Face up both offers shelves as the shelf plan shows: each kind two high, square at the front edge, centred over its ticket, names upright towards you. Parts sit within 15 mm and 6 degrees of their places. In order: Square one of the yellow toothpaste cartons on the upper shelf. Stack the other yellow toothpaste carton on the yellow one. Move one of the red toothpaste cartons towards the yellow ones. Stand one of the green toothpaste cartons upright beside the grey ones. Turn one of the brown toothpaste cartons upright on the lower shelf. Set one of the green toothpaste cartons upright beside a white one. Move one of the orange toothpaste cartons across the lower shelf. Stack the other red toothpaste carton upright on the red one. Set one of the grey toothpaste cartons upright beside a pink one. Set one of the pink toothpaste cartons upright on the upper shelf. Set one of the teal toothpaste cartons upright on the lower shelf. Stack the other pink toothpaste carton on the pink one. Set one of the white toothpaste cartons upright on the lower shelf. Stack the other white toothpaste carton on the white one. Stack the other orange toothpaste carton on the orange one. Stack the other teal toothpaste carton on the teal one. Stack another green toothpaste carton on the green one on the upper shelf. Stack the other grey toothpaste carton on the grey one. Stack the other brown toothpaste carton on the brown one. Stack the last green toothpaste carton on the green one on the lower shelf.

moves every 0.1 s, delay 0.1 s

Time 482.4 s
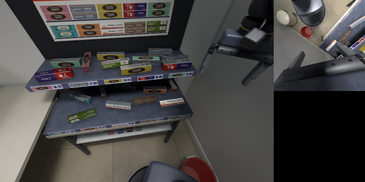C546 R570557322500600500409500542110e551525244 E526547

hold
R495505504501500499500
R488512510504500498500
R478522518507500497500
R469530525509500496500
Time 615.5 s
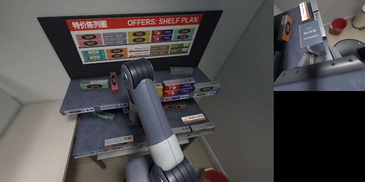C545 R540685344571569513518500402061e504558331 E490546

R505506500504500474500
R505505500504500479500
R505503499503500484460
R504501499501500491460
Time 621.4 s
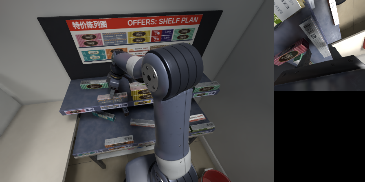C545 R466619369470595499493497400063e520533301 E490546

R500482520499542496500
R500491524501543497500
R499497527503545499500
R499501528505544501500
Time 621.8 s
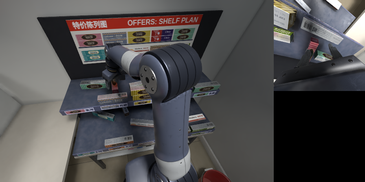C545 R466613376479597513442498419063e519533299 E490546

R499504527506539502500
R499507524506533503500
R499511518504522503500
R500514511503513502500
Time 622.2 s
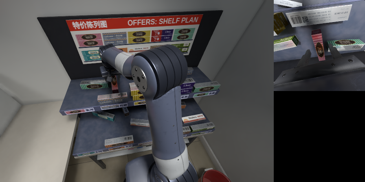C545 R465615389490595530405500469063e515535303 E490546

R501510505
hold
hold
R501499499
R501501500
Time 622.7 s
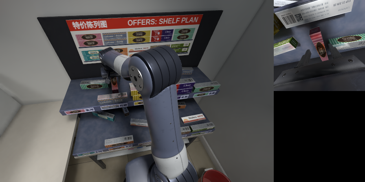C545 R465619391492594533403500476063e513536305 E490546

R500511502
R500521504500501500500
R500527505
R500528505
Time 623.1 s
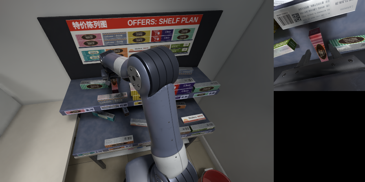C545 R464622392492594533403500476063e512538308 E490546

R501523504
R501516503
R501507501
R501502500
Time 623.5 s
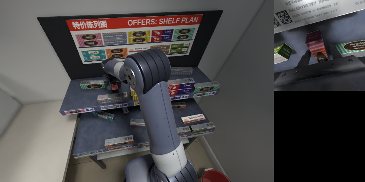C545 R464634395492594533403500477063e510541312 E490546

hold
R501499499500500501460
R501499499500500501460
R501499499500500500460
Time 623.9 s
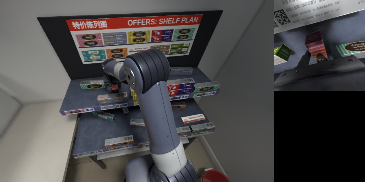C545 R464635395492594533403500477058e510541312 E490546

R501499499500500500460
R501499499500500500460
hold
hold
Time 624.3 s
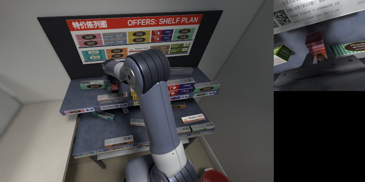C545 R464635395492594533403500477039e510541312 E490546

hold
R500487496499501501500
R500474491499504502500
R498464480498508503500
R497461468497512505500
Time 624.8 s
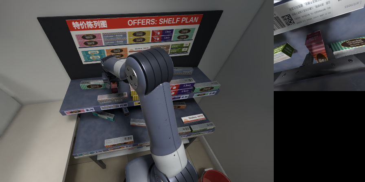C545 R464628392491594532402498481039e511539310 E490546

R495462456496516508500
R494467448496520511500
R493472440496523513500
R493478436496524514500
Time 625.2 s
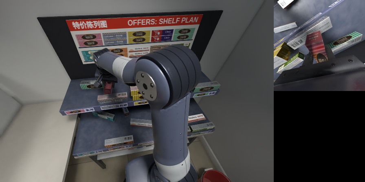C545 R461613373487595529402484508039e517532295 E490546

R492485434496525515500
R490491434494525517500
R488499434491526520500
R486508437489526522500
